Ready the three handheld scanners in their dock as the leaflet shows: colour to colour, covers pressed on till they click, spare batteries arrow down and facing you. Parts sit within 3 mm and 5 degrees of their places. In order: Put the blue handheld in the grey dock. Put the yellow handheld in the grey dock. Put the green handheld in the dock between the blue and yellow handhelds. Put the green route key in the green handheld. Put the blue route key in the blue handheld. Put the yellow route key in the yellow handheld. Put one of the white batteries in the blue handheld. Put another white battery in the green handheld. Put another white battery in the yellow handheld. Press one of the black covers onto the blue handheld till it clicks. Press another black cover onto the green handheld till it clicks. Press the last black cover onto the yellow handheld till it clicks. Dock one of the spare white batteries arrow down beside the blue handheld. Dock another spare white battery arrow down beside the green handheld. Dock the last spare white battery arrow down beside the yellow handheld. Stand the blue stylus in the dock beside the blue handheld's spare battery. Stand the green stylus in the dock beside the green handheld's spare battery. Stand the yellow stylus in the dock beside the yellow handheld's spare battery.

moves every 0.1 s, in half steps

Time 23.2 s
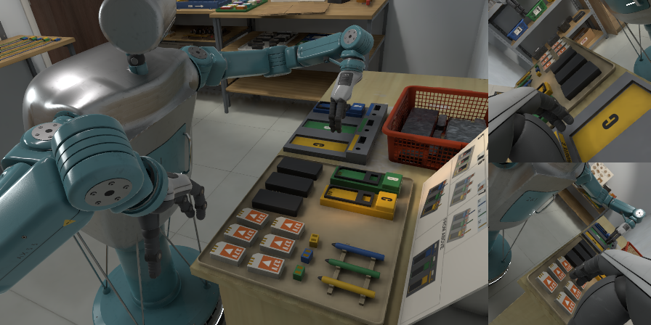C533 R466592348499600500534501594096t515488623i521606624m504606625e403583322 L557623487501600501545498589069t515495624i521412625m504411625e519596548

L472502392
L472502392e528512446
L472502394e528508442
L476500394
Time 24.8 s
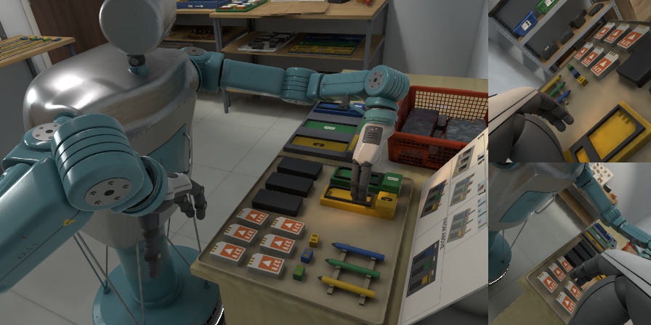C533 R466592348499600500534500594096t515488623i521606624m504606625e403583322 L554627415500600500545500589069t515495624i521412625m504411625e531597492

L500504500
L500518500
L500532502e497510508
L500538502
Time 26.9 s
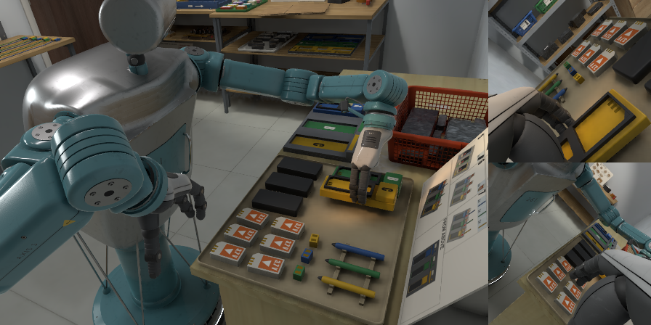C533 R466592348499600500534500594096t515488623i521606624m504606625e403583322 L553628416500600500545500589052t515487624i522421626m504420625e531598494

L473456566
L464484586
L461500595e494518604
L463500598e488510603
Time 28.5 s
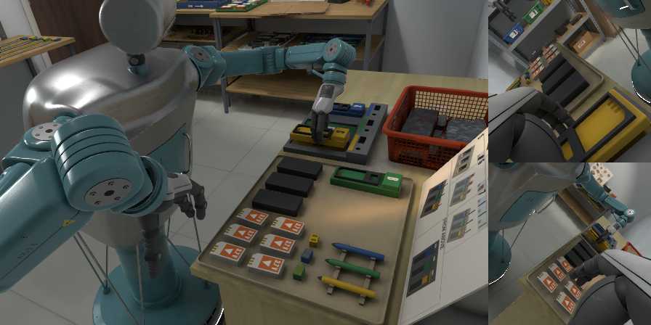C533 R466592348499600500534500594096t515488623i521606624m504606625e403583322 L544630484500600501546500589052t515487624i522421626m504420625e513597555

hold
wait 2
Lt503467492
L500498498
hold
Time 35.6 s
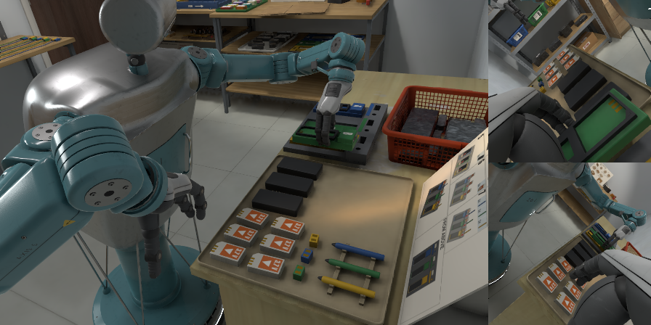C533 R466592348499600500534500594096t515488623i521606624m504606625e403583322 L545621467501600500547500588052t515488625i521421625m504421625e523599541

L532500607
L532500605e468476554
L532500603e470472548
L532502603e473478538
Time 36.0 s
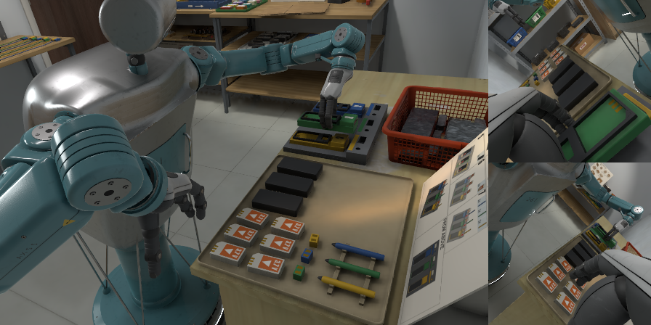C533 R466592348499600500534500594096t515488623i521606624m504606625e403583322 L551621489500600500547500588052t515488625i521421625m504421625e516594553

L533510599502498500500
L527522590
L518540557
L508548525
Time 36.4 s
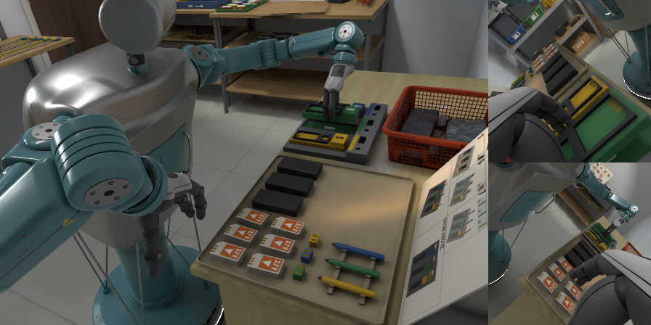C533 R466592348499600500534500594096t515488623i521606624m504606625e403583322 L557626507500600500546500589052t515488625i521421625m504421625e511593558

L502534506
hold
hold
hold
L500502500
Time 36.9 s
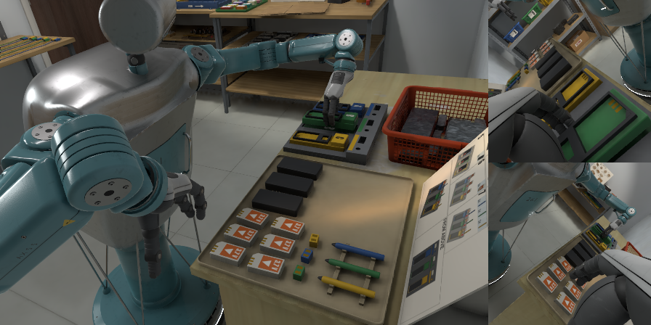C533 R466592348499600500534500594096t515488623i521606624m504606625e403583322 L557631508500600500547500589052t515488625i521421625m504421625e511594559

L498506500
L498512500
L500514500
L500514500
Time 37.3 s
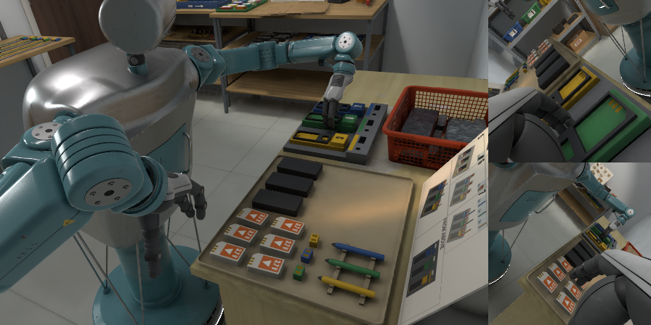C533 R466592348499600500534500594096t515488623i521606624m504606625e403583322 L557633508500600500547500588052t515488625i521421625m504421625e510594559

L500512498
L500508500
hold
hold
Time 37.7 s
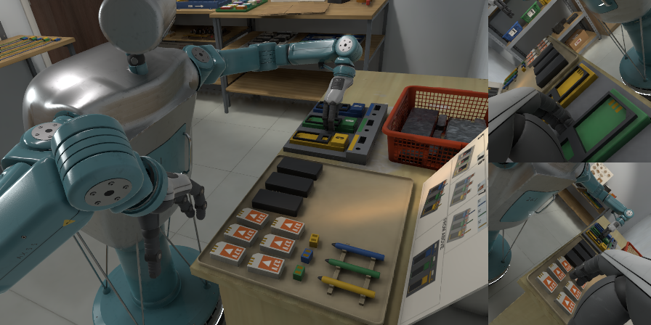C533 R466592348499600500534500594096t515488623i521606624m504606625e403583322 L557635508500600500547500589052t515488625i521421625m504421625e510595559

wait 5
L500502502t500482498i499510499m500506499
L500504502t500499500i500501500m500501500
Lt500501500i500499500m500499500
L500504500t500501500i500498500m500498500
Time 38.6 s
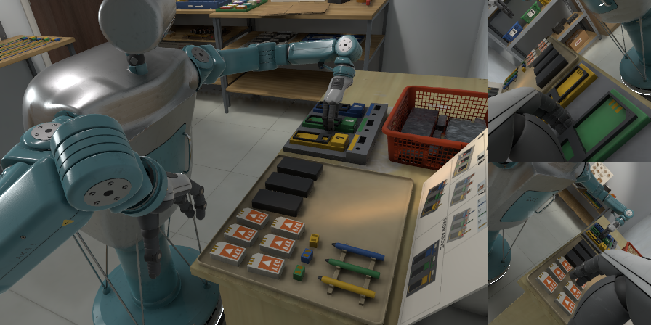C533 R466592348499600500534500594096t515488623i521606624m504606625e403583322 L557635508500600500546500589054t515490625i521421625m504420625e510594559

Lt500501500i500498500m500498500
Lt500502500i500497500m500497500
L500500500t500507499i500491500m500491500
L500494500i500490500m500490500
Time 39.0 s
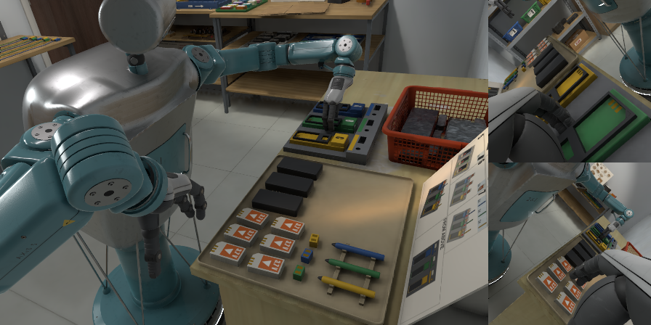C533 R466592348499600500534500594096t515488623i521606624m504606625e403583322 L557635508500600500546500589059t515491625i521418625m504418625e510594559

L500474498t500504500m500491500
L500454498t501500500i500499500m500499500
L500446500t500498500i500502500m500502500
L500450500t500498500
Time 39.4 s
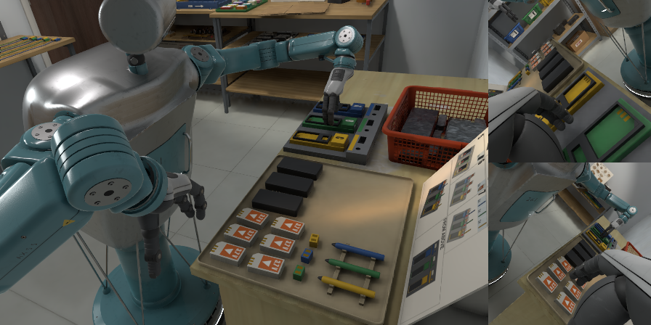C533 R466592348499600500534500594096t515488623i521606624m504606625e403583322 L557627508500600500547500589071t515496624i521410625m504410625e511593559

L500468500
Lm500501500
hold
hold
Lt500501500i500499500m500501500
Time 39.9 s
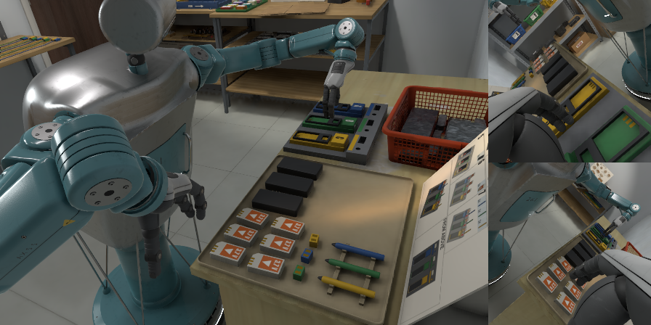C533 R466592348499600500534500594096t515488623i521606624m504606625e403583322 L557623508500600500546500589069t515495624i521411625m504411625e512592558

Lt500504501i498495501m500511498
Lt500510500i496489500m501533481
Lt500514499i495489499m502540463
Lt500513498i496489497m502529457
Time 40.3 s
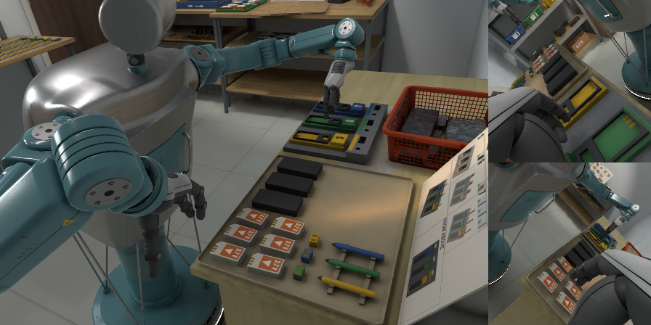C533 R466592348499600500534500594096t515488623i521606624m504606625e403583322 L557623508500600500546500589067t515504624i518401626m505444606e512592558

Li498493498m501513472
hold
Lm500501494
hold
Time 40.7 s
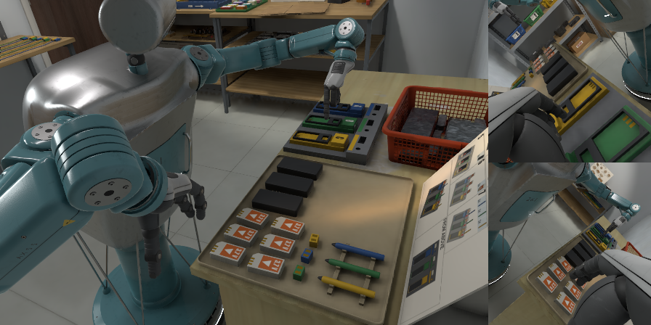C533 R466592348499600500534500594096t515488623i521606624m504606625e403583322 L557623508500600500547500589072t515512623i516394624m506457578e512592558

hold
Lm500500499
L497500490t500490502i499511502
L488500467t500484502i499516502
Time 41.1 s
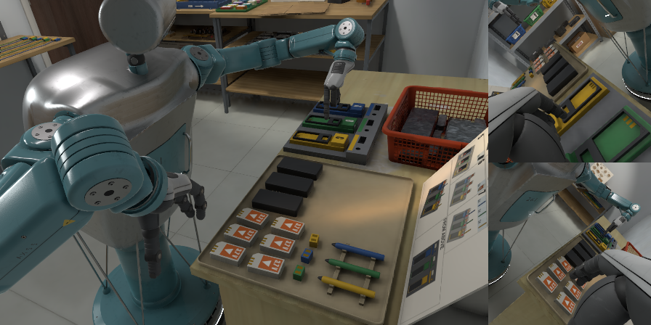C533 R466592348499600500534500594096t515488623i521606624m504606625e403583322 L557623508500600500546500589072t515512623i516394624m506456575e512592558

L482502441t500484501i500516501
L474502420t500489500i500512500
L471500406t500490500i500511500e522512474
L467500399t500488500i500512500e527512466
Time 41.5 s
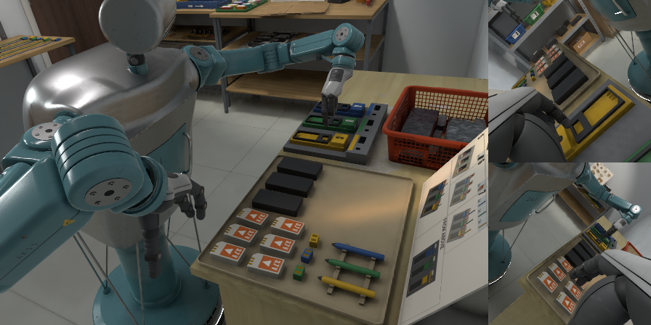C533 R466592348499600500534501594096t515488623i521606624m504606625e403583322 L553623494500600501547499589044t515494625i515414625m506456575e515595554

L467500399t500488500i500512500
L467500399t500490500i500507500
L467502399t500492500i500506500
L468502397t500500499i500505499m500500499
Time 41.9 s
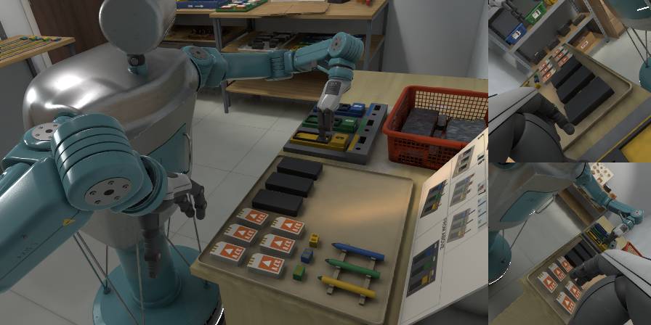C533 R466592348499600500534501594096t515488623i521606624m504606625e403583322 L545623470500600501547499589023t515480625i515427626m506456575e521599543

L467502399t501490498i502515497m500500497
L467500399t500498500i500501500m501500500
L467500399t501492499i501506499m500500499e525506428
L467502399t500502501i499494502m500500502
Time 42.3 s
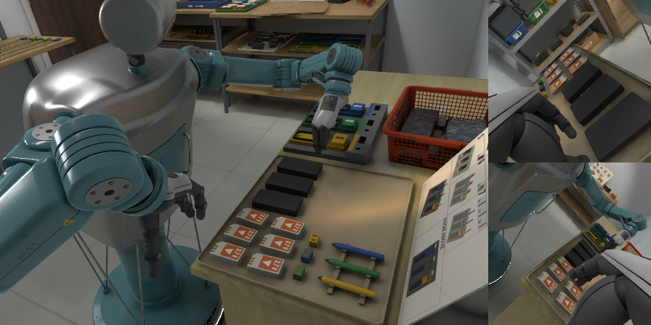C533 R466592348499600500534501594096t515488623i521606624m504606625e403583322 L538624448500600501547499589015t515475624i516434625m507456573e527602528

L467502399i499496501
L467500399
L467500399
L467500399
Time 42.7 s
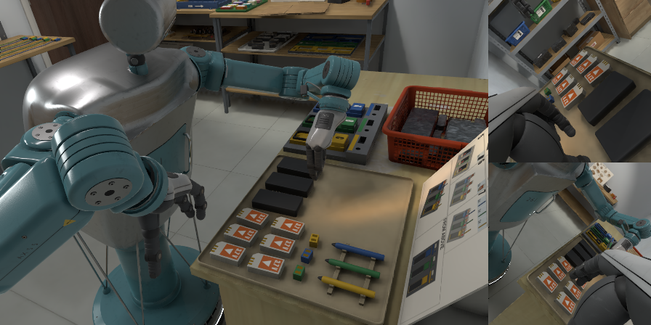C533 R466592348499600500534501594096t515488623i521606624m504606625e403583322 L531624427500600501547499588018t515476625i515430626m506456574e531603510

L469502399
L469502399
L467500399
L468500397e486482413
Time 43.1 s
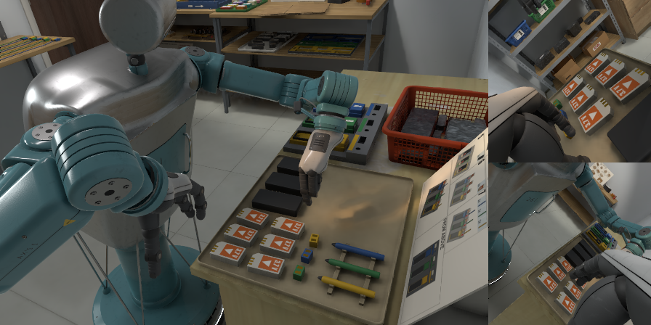C533 R466592348499600500534501594096t515488623i521606624m504606625e403583322 L524624405500600501547499588018t515476625i515430626m506456574e529601490

L467502399498498498500e480480412
L469502399e470480412
L467504399e462480411
L467510399498500500500e458474413
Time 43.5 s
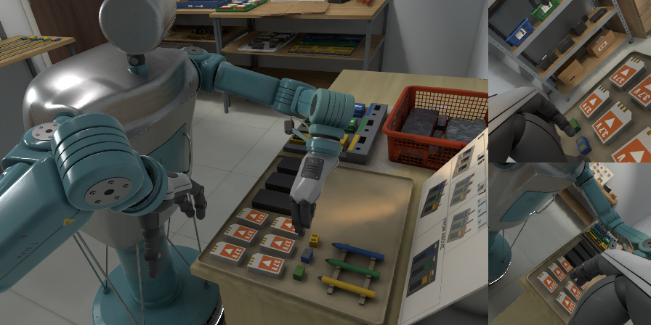C533 R466592348499600500534501594096t515488623i521606624m504606625e403583322 L517624383500600501546499589018t515476625i515430626m506456574e523597470

L472518412e459468427
L479524432e466472445
L487522457e476484466
L497514482
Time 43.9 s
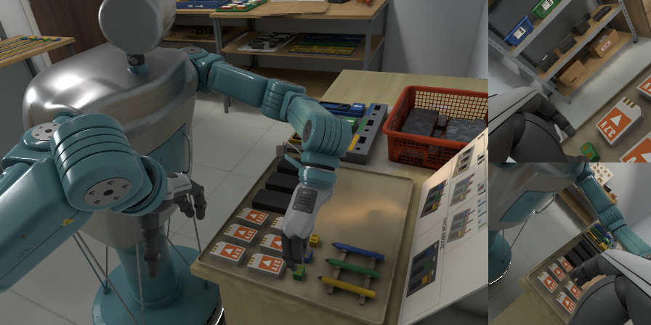C533 R466592348499600500534501594096t515488623i521606624m504606625e403583322 L512629368500600501546499589018t515476625i515430626m506456575e515591457

L502504496
hold
L500500500
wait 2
L500498498
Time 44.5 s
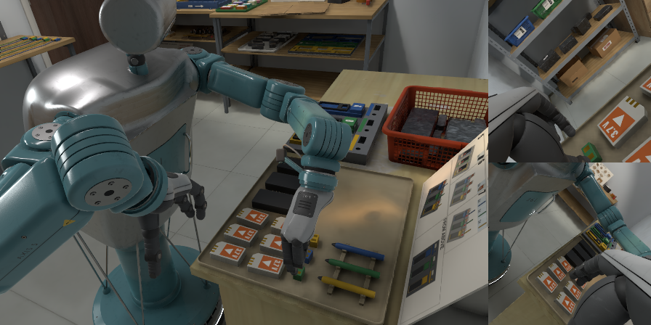C533 R466592348499600500534500594096t515488623i521606624m504606625e403583322 L512629368500600500546500589018t515476625i515430626m506456575e515591457

hold
hold
hold
L502512502
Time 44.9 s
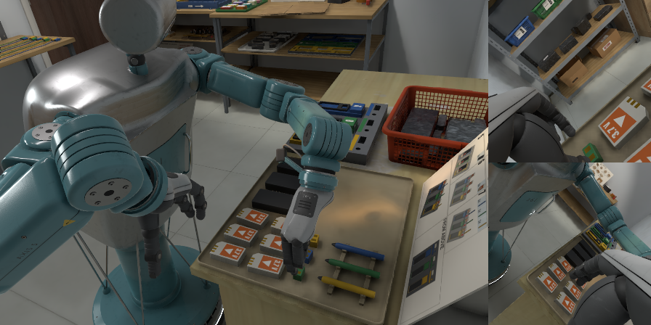C533 R466592348499600500534500594096t515488623i521606624m504606625e403583322 L512629367500600500546500589018t515476625i515430626m506456575e515591457

L502526502e504506506
L502534502e506504506
L500530500t500496500i500504500e504500504
L500522500t500494500i500506500e502500502
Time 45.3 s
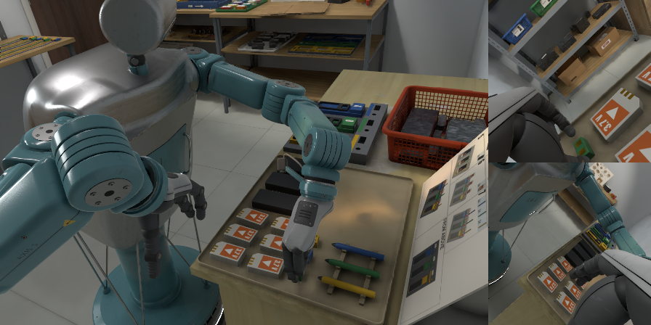C533 R466592348499600500534500594096t515488623i521606624m504606625e403583322 L512635368500600500546500589018t515476625i515431626m506456574e516592458

L500512500t500494500i500506500e502496502
Lt500495500i500506500
Lt500499500i500502500
Lt500495498i501506498m500500499
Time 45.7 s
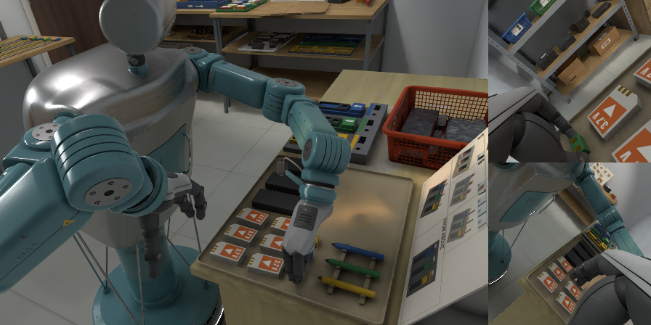C533 R466592348499600500534500594096t515488623i521606624m504606625e403583322 L512637368500600500546500589011t515471625i515435626m506456574e516591458

Lt501491497i502510496m500500497
Lt501488496i502512496
Lm500500497
Lm500500497
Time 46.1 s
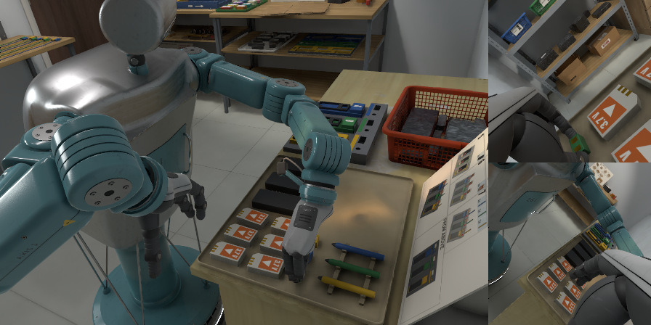C533 R466592348499600500534500594096t515488623i521606624m504606625e403583322 L512637368500600500546500589009t516471624i516437625m506456572e516591458

Lm500500497
L500496500m500500497
L500474500
L504450506m500500497e510468507
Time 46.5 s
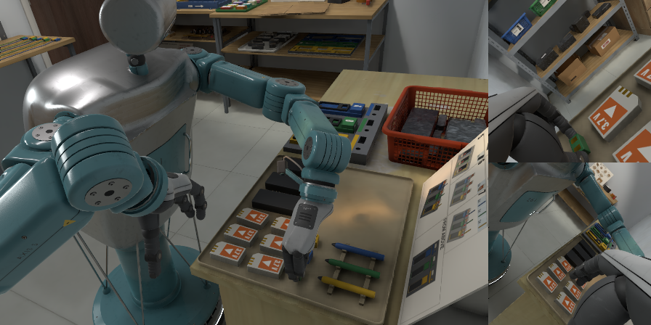C533 R466592348499600500534500594096t515488623i521606624m504606625e403583322 L512636368500600500546500589009t516471624i516437625m506456568e516590458

L513446539e533468541
L525458574m500500497e553482576
L535476597e557498596
L536488605m500499497e550504604
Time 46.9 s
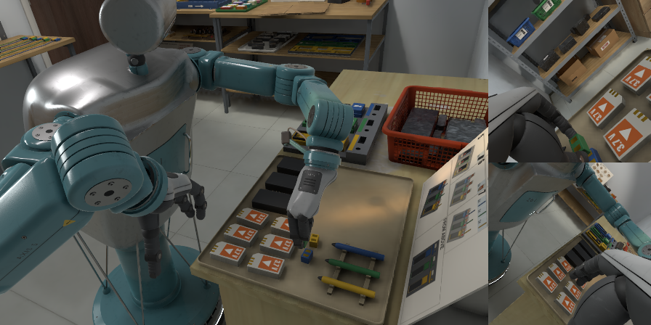C533 R466592348499600500534500594096t515488623i521606624m504606625e403583322 L517626381501600500546500589009t516471624i516437625m507456565e526586472

L536494609e540506605
L536496609e530506605
L538496609
L538496609
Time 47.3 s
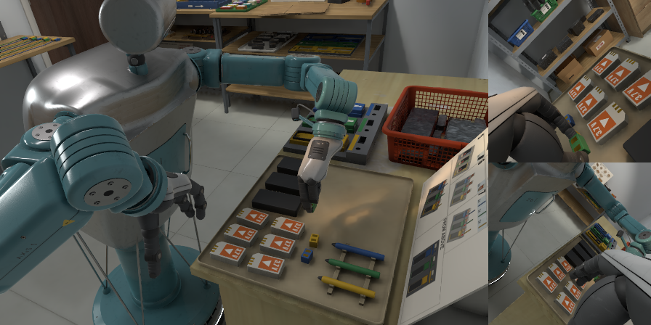C533 R466592348500600500534500594096t515488623i521606624m504606625e403583322 L525624404501600500546500589010t516471624i516437625m507455563e533587494

L536496609
L536496609
L538496607e493498596
L538496607e487494593
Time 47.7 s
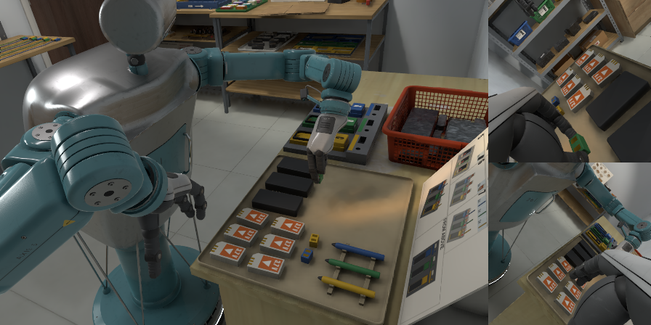C533 R466592348499600500534500594096t515488623i521606624m504606625e403583322 L533623427501600500546500589010t516471624i516437625m507455563e533589515

L538496609e481496591
L536496609e478496585
L536496607
L538496607
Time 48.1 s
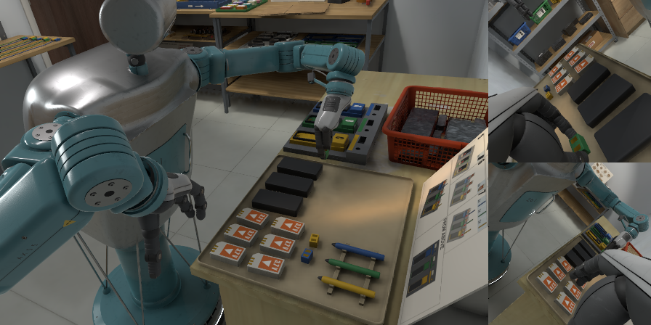C533 R466592348499600500534500594096t515488623i521606624m504606625e403583322 L540623447500600500546500589010t516471624i516437625m507455563e528588534

L538498607
L536500607
L536500607
L538500607
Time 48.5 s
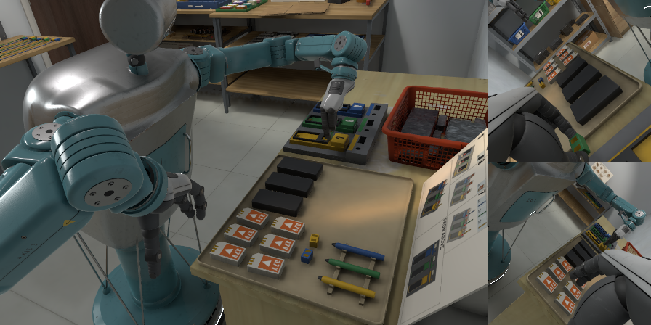C533 R466592348499600500534500594096t515488623i521606624m504606625e403583322 L549622473500600500546500589010t516471624i516437625m507455563e521587548

L536500607e469486544
L536500607500500500500
L536500607
L535506601
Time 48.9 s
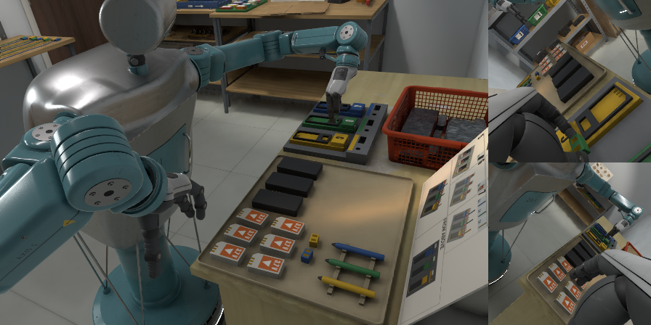C533 R466592348499600500534500594096t515488623i521606624m504606625e403583322 L556622496500600499546501589010t516471624i516437625m507455563e514585556

L527522574
L517536543
L509528519
L502512506
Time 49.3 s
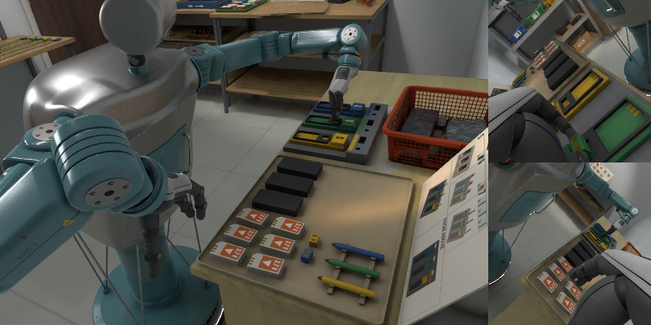C533 R466592348499600500534500594096t515488623i521606624m504606625e403583322 L560627507500600499546501589010t516471624i516437625m507455563e513586558

hold
hold
L500502500
L498504500500498498500
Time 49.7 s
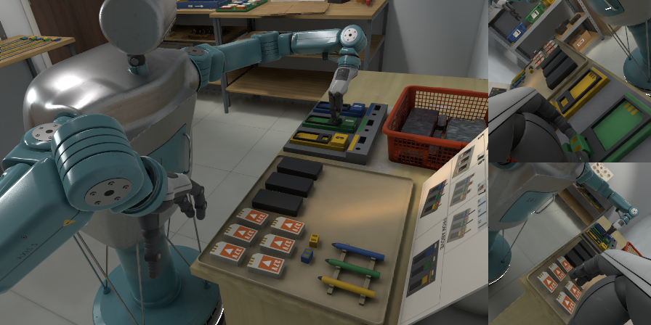C533 R466592348499600500534500594096t515488623i521606624m504606625e403583322 L560628507500600499546500589010t516471624i516437625m507455563e512586558

L498508500
L500510500
L500512500
L500510500
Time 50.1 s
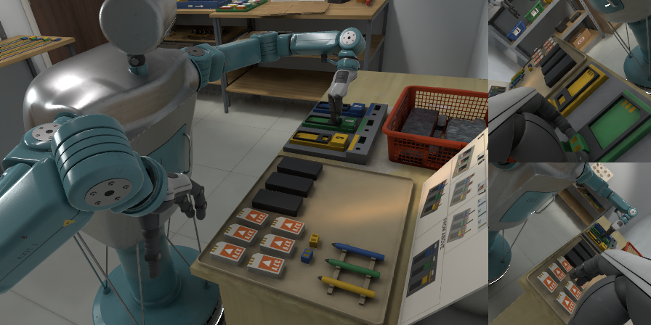C533 R466592348499600500534500594096t515488623i521606624m504606625e403583322 L560630507501600499545500589010t516471624i516437625m507455563e512587559

hold
hold
Lt501494499i501506499
Lt500499500i500500501
Lt500501500i500499500
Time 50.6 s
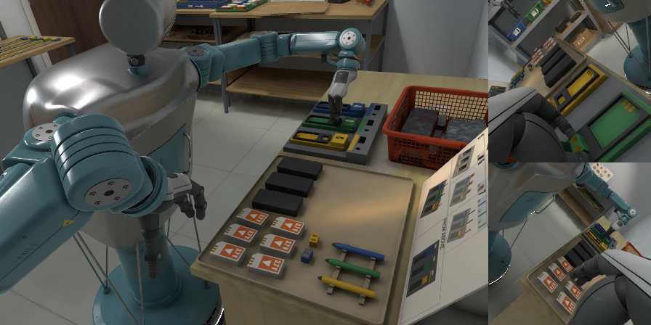C533 R466592348499600500534500594096t515488623i521606624m504606625e403583322 L560630507501600499545500589011t516471624i516436626m507455563e512587559

L500504500t500501500i500498500
Lt500502499i500497499
Lt500502500i500497500
Lt500503500i500495500
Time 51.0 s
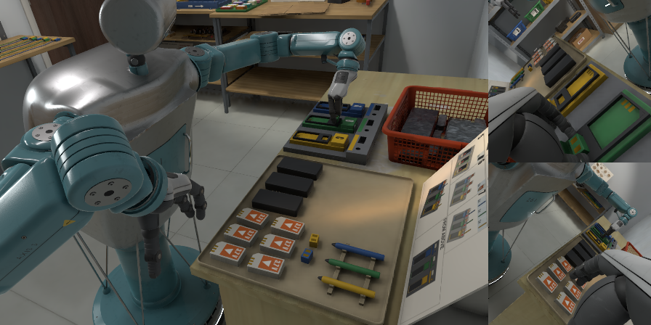C533 R466592348499600500534500594096t515488623i521606624m504606625e403583322 L560630507501600499545500589013t515473624i516435625m507455563e512587559

Lt500503500
Lt500501500i500495501
hold
L500488498i499496501
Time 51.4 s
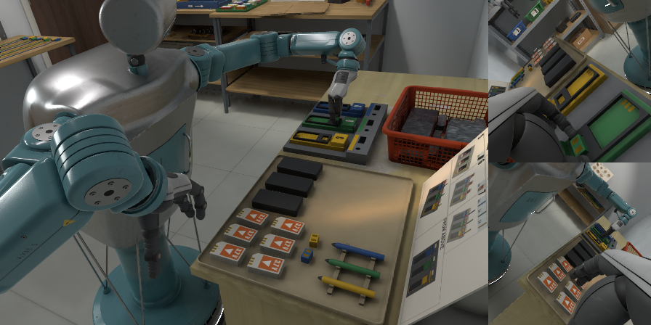C533 R466592348499600500534500594096t515488623i521606624m504606625e403583322 L560630507501600499545500589017t515476624i516433625m507455563e512587559

L498464496i499496501
L490454473i500499500m500501503
L479466434500502500500t500501500m500501506
L471484408e520496479
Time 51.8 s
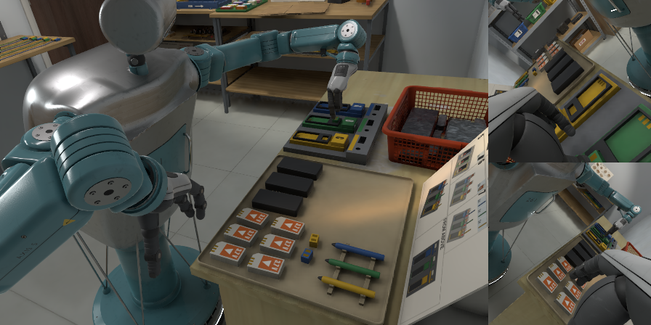C533 R466592348499600500534500594096t515488623i521606624m504606625e403583322 L558623501501600500546500589018t515475624i516429626m507456566e513586557

L468496395m500500506
L466500395500502500500i499500500m500500506
L464502393
L466502393498502500500
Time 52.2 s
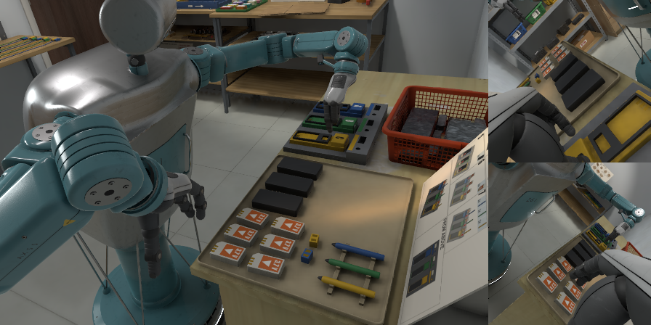C533 R466592348499600500534501594096t515488623i521606624m504606625e403583322 L551623478501600501547499588018t515476624i515429626m507456573e519587550

L466502395
L466502395498502502500e532502444
L466502395m500500501
L466500395500502500500
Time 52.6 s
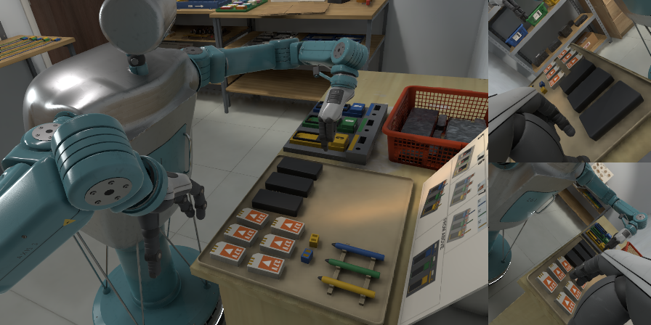C533 R466592348499600500534501594096t515488623i521606624m504606625e403583322 L544623458500600500548500588018t515476624i515429626m507456574e527588537

L464502395
L466502395
L466502395498502500500e520498415
L466502395e517494411
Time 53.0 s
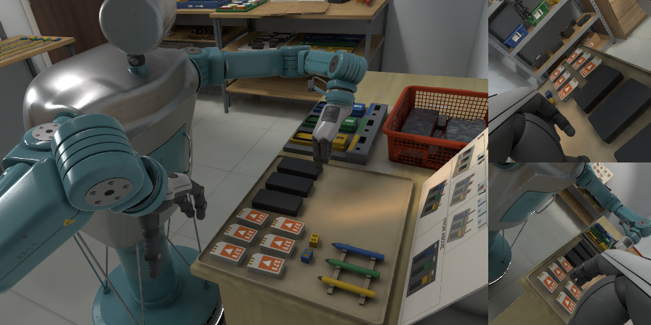C533 R466592348499600500534501594096t515488623i521606624m504606625e403583322 L536623433500600500549500587018t515476624i515429626m507456574e532589519

L466502395500502500500
L466502395500502500500
L466500395498502500500
L466502395498502498500
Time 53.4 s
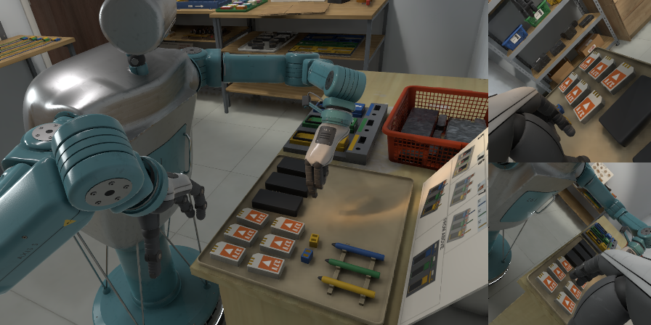C533 R466592348499600500534501594096t515488623i521606624m504606625e403583322 L528624411500600501551500586018t515476624i515429626m507456574e533588499

L466502395e483490400
L466506395500502500500e475488400
L466510395e465494399
L469520407e462502413
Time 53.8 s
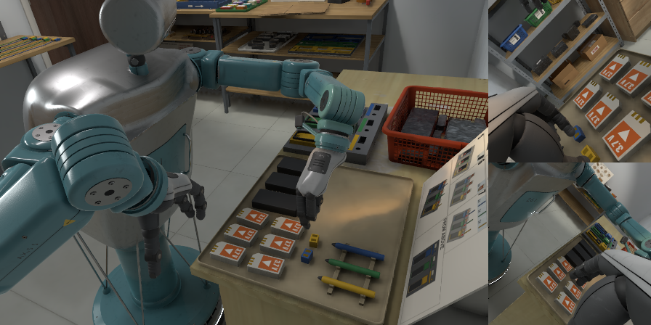C533 R466592348499600500534501594096t515488623i521606624m504606625e403583322 L521625388500600501552499585018t515476624i515429626m507456574e528586476

L477526430
L487524457
hold
L500504498
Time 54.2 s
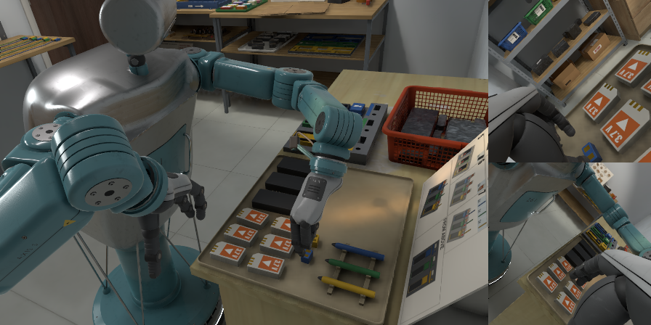C533 R466592348499600500534501594096t515488623i521606624m504606625e403583322 L517629378500600501552499585018t515476624i515429626m507456574e522588466

hold
L500500500
L500506500498502500500
L500518500
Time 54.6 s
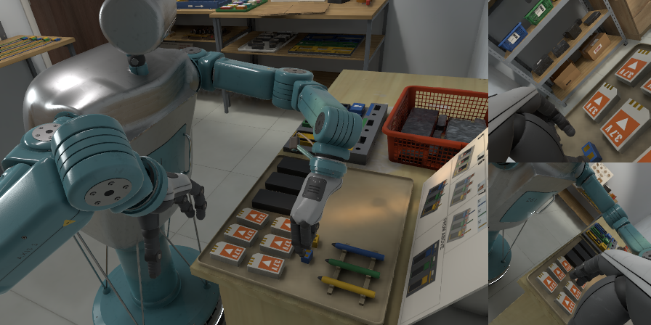C533 R466592348499600500534500594096t515488623i521606624m504606625e403583322 L517629378500600501552499585018t515476624i515429626m507456574e523588467

L500528500500502500500
L500532500
L500528500t500496501i500506500
L502518500
